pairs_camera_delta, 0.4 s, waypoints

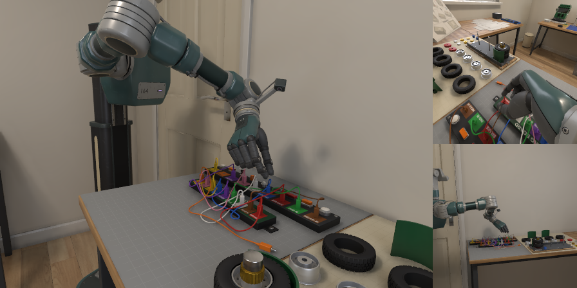R 110 59 595, 40 91 -10, -52 14 -84, 7, tips 15 31 124, 16 62 125, 7 44 74, -10 40 66, -22 39 60. Base. Camera 293, 3 -98 -21

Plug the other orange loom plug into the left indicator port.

position x=-24 y=+37 z=-77 rotation rx=+4.3 ry=-1.2 rz=+5.6 grip=+1 thumb thumb_x=+0 thumb_y=+0 thumb_z=+0 index index_x=+0 index_y=+1 index_z=+0 middle middle_x=+0 middle_y=+0 middle_z=+0 little little_x=+0 little_y=+0 little_z=+0 | base forward=+0 left=+0 turn_left=+0.0
